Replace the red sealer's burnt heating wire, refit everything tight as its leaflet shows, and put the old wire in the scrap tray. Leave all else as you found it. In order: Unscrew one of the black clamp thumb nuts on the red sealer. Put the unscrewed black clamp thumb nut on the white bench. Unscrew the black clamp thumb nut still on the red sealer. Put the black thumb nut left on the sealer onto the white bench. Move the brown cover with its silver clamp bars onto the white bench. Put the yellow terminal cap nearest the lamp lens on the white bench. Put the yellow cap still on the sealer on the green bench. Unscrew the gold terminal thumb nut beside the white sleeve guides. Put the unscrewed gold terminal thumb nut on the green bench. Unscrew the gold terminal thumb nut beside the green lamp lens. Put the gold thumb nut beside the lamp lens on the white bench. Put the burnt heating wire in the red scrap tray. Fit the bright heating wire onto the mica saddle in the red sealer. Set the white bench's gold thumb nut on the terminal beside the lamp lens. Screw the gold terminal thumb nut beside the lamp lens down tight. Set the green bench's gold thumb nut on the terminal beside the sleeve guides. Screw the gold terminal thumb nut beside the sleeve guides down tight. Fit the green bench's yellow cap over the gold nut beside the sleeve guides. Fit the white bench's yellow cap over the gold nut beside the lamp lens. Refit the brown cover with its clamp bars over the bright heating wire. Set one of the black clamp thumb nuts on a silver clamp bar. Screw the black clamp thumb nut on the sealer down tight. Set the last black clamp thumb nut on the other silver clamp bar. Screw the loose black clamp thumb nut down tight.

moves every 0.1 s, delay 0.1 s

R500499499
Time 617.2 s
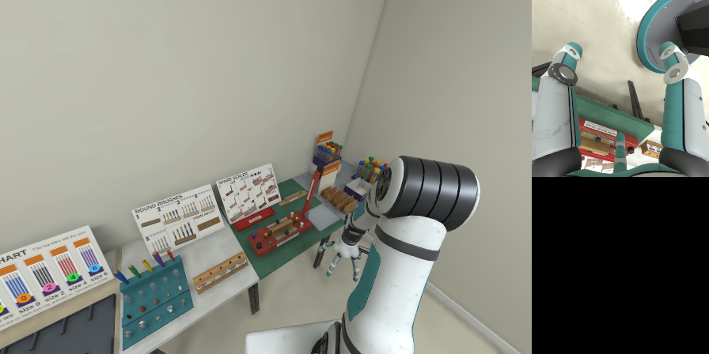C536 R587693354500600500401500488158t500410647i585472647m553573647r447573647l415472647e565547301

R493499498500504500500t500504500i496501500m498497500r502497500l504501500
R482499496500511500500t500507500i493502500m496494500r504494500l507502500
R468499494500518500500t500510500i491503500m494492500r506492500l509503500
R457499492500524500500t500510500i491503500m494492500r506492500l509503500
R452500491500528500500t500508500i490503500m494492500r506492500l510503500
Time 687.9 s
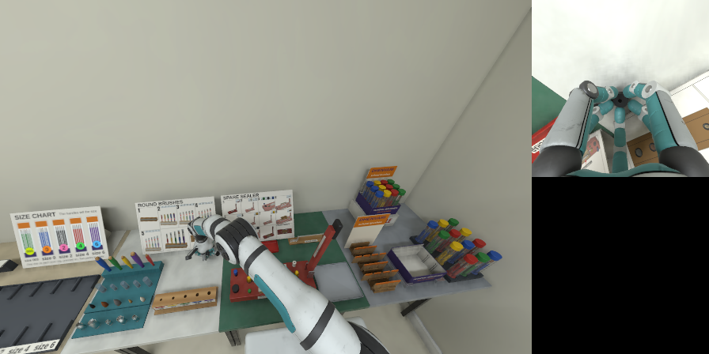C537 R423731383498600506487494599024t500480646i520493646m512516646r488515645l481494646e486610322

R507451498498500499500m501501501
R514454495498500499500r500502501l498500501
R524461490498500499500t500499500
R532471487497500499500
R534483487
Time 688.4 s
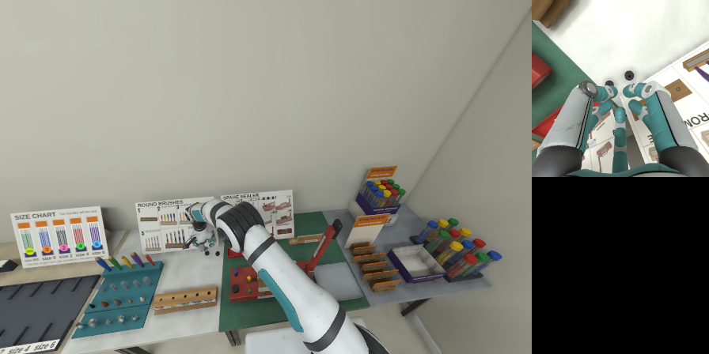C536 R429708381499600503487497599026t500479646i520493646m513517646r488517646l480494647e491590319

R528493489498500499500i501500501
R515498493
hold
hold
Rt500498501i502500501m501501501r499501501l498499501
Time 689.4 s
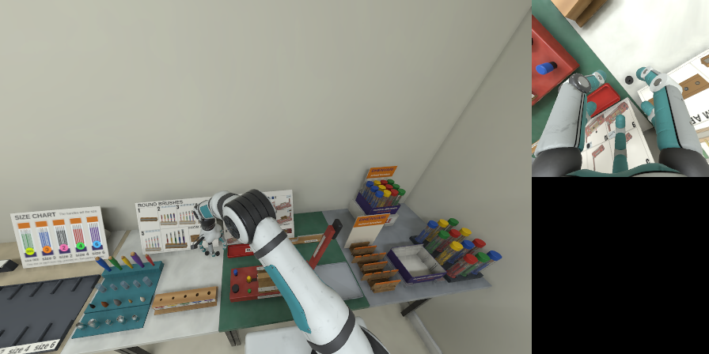C536 R439704377500600500487500599095t500443654i562480653m532544653r468544653l438480653e496580318

Ri520493487
Ri510496492l490496491
Rt500498499i508497493l493497494
hold
R505498498t500507500m499498500r501499500
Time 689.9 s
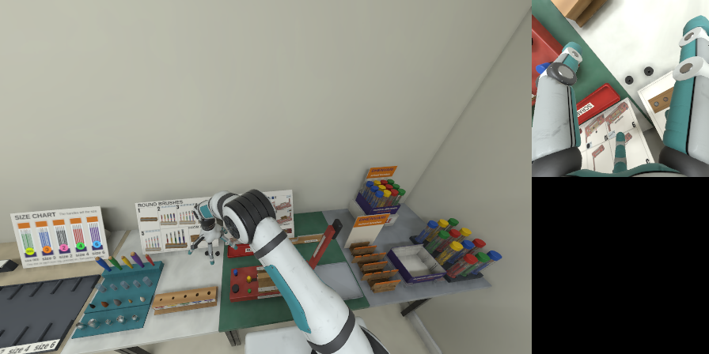C536 R439704377500600500487500599158t500410647i610464632m553572647r448572647l390464631e496580318

R516499494t500511500i501500499m497496499r503496499
R528499489t500512500m495493500r505493500
R540499484t500509500m494492500r506492500
R547499481t500507500m494492500r506492500
R551500480t500505500m494492500r506492500
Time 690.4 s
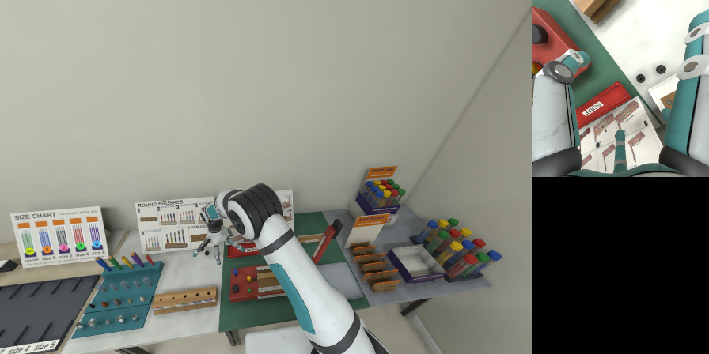C536 R450704373500600500487500599142t500423647i613463629m548565647r453565647l387463629e501573316

R551500480t500504500m494492500r506491500
R551500480t500505500m494492500r506491500
R551499479t500506500m494492500r506491500
R551500479t500507500m494492500r506491500
R550500480t500507500m494491500r507491500
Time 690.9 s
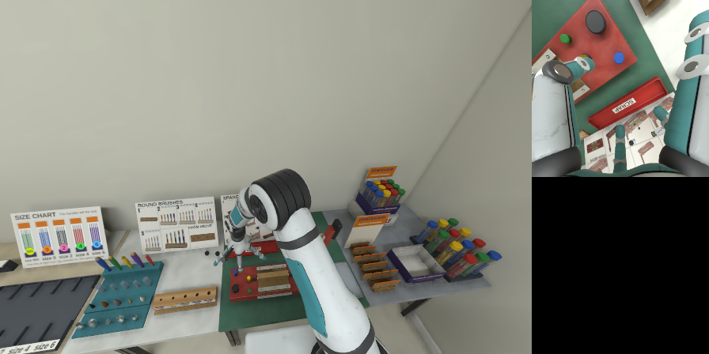C536 R477704363499600500487500599116t500432647i613463629m538553647r462552647l387463629e513561312

R550500480t500507500m493491500r507491500
R550500480t500508500m493491500r507491500
R548500481t500508500m493491500r507491500
R542500483t500508500m493491500r507490500
R532499487t500509500m493491500r507490500
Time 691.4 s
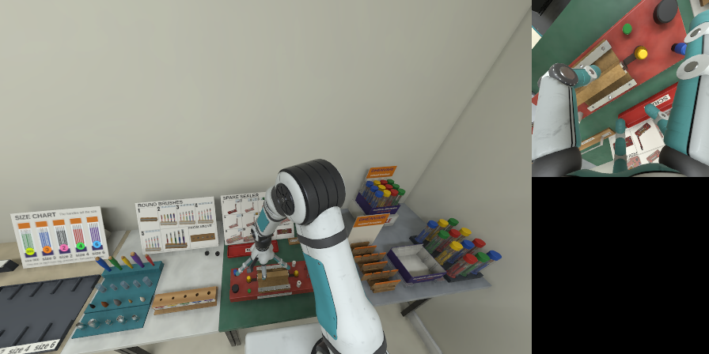C536 R503705353499600500487500599086t500444647i613463629m529539647r472539647l387463629e526553309

R522499491t500510500m493490500r507490500
R511500495t500511500m493490500r504495500
Rt500511499m496495499r504495499
R501499499t500511499m497496499r503496499
Rt500511500
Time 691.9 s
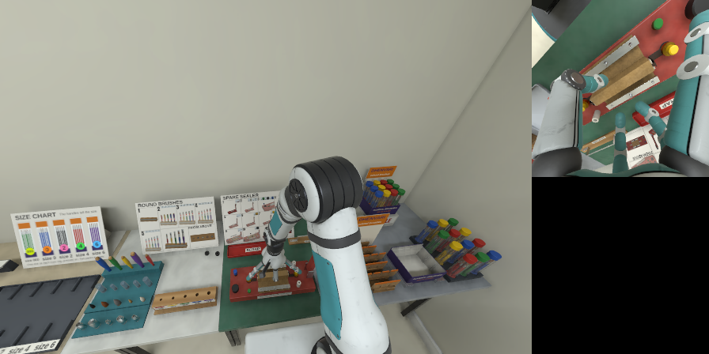C536 R513705349500600500487500599055t500460647i613463629m519526647r481527647l387463629e530551308

Rt500502499m498496499r502497499
Rt500499500m500499500r500499500
R501502499t500502500
R501510499t500504499i499500501m498498499r501498499
R501519499t500499500i501500500m500501500r500501500
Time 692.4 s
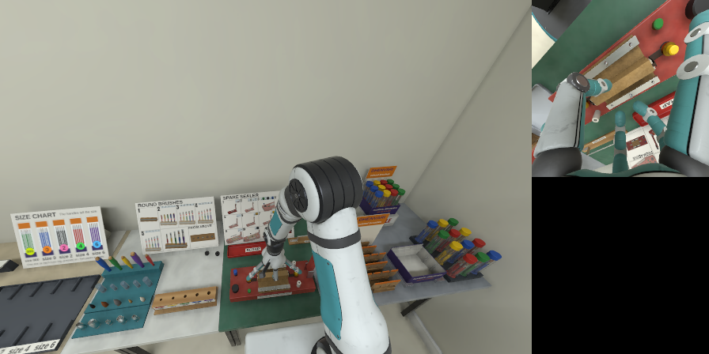C536 R513705349500600500487500599045t500467646i613463629m517523646r483524646l387463629e530551308

R501525499t500501501r500501501
R501525500t500503500i499500500m499498500r501498500
R501520500t500510496i497501503m495493497r505493497l503501503
R501513499t500501500i501500499m500500501r499500500l500500499
R501506498i504499496m502503501r498503501l499500499
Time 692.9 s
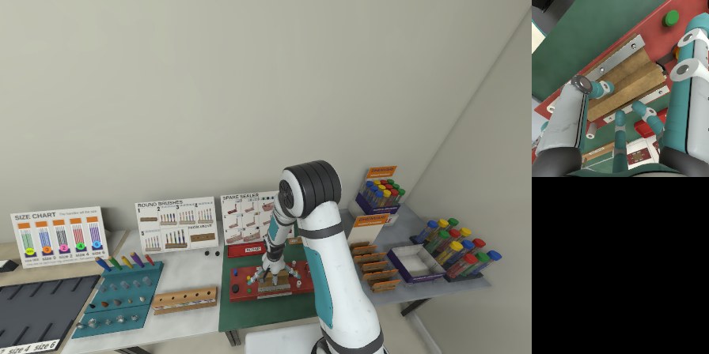C536 R513717349500600500487500599037t500473645i610464632m515521645r484521646l388463630e526559317

Ri503499497
R501499499i503499497r499502501l496499496
Ri503499497l497499497
Rt500502500i502499498m499498500r501498500
Rt500505500m496495500r504495500l498500498
Rt500509500m495493500r505493500
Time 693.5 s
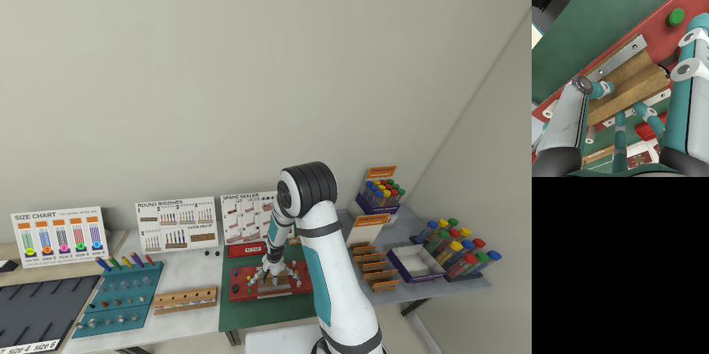C536 R513719349500600500487500599041t500472646i611464631m517523647r483523647l389464631e526560318

Rt500510500m494491500r506491500
Rt500502499m498498499r502497499
Rt500507496i499500501m496494496r505494496l499499499
Rt500512493i496501503m493491494r507491494l502500502
Rt500515492i494502506m493490494r507490493l505501504
R501497499i494502505r506490494l507502506
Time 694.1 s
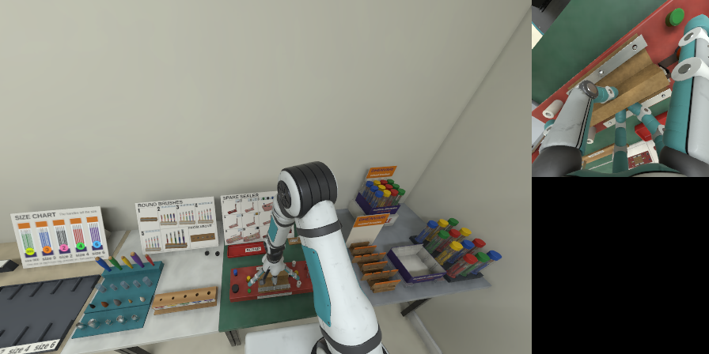C536 R513719349500600500487500599021t500481645i608464633m511515645r490515645l391465633e526560318

R501493499i494502505m495490495l506502505
R501490499i494502505l506502504
R501488499i494502504
R501485500i497501502r505490495l503501502
R501481500l505502503
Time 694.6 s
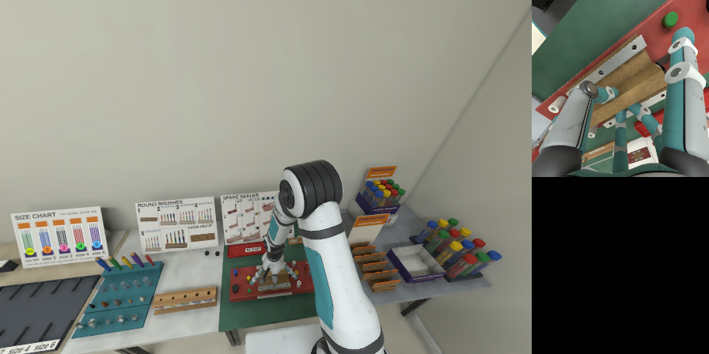C536 R513715349500600500487500599021t500481645i599467640m510515645r490515645l400467640e527558316

R501478500i497501502l505502503
R501478499
R501481499r504489494l504501502
R501489499
hold
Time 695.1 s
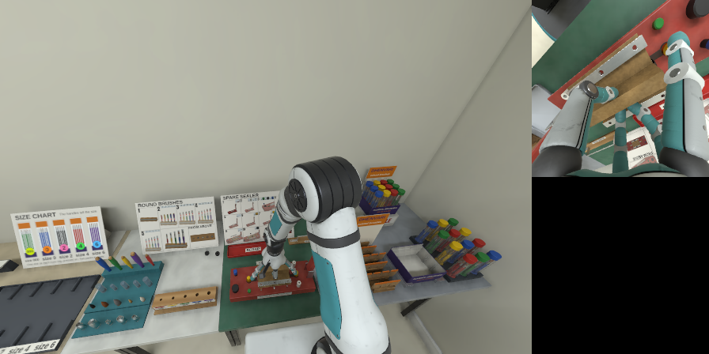C536 R513705349500600500487500599021t500481645i596468642m510515645r490515646l406470643e530551308

Rm496489494l503501501
hold
R497499500
R485499501l502501501
R473499502
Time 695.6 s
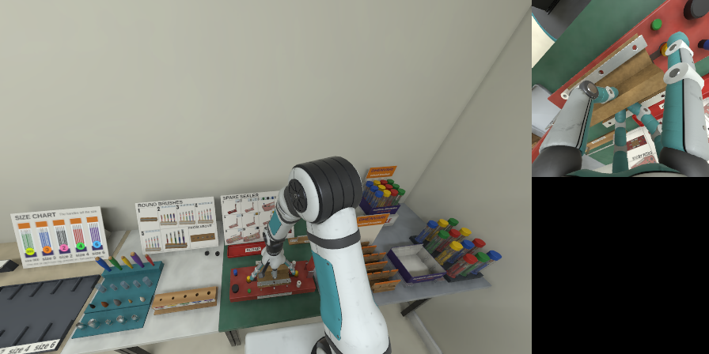C536 R511705350500600500487500599021t500481645i596468642m510515645r489515645l410471645e530551308

R463499503
R459499504
R457498504
R457498504
R457498504m497489495r503489495
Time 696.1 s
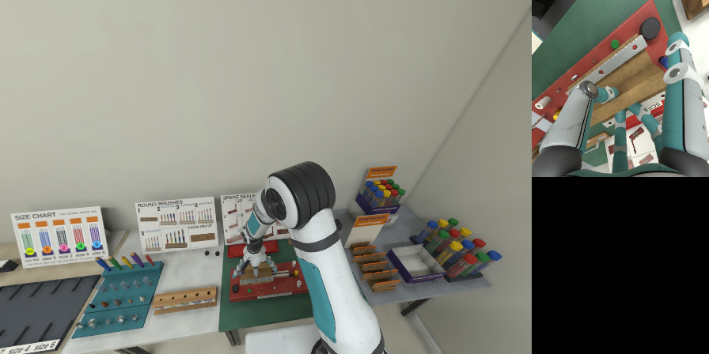C536 R491705352500600500487500599021t500481645i596468642m510515645r489515645l411471645e520554308

R457499504
R457499504
R457499504
R457499504
R457498504
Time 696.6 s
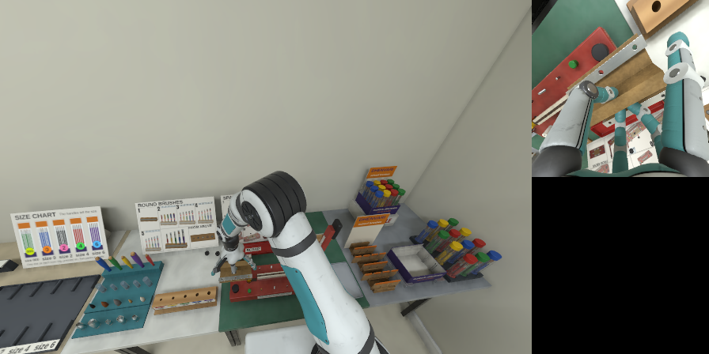C536 R467705354501600500487500599021t500481645i596468642m511515645r489515646l411471645e509560308

R457498504
R457498504
R457499504
R458499504
R458498504500499501500
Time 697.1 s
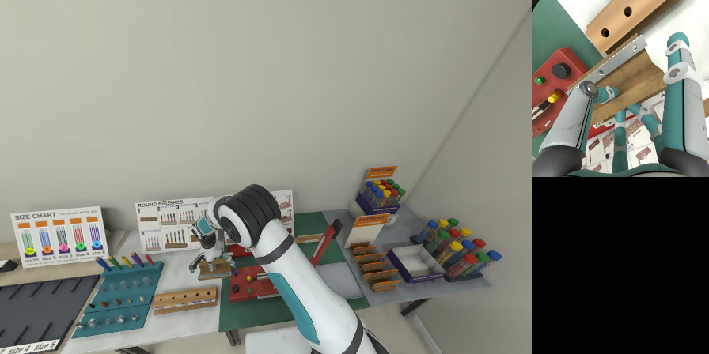C536 R443705356500600500487500599021t500481645i596468642m511515645r489515646l411471645e498569308

R457499504m498488494r503488494
R457501504
R458505504
R461512504
R466521503
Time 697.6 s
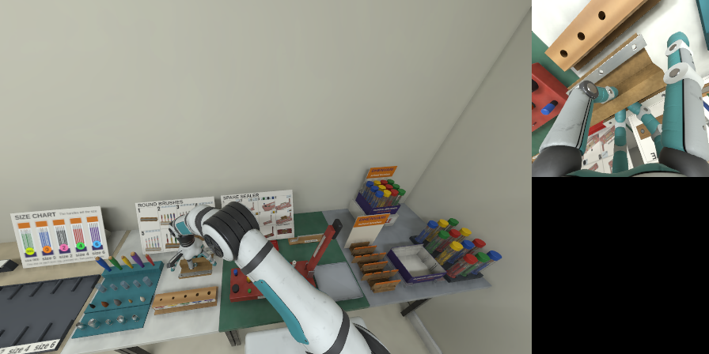C536 R420707359500600500486500599021t500481645i596468642m511514645r489514646l411471645e487582309

R473530502
R481535501
R490538501
R496535500
R500527499
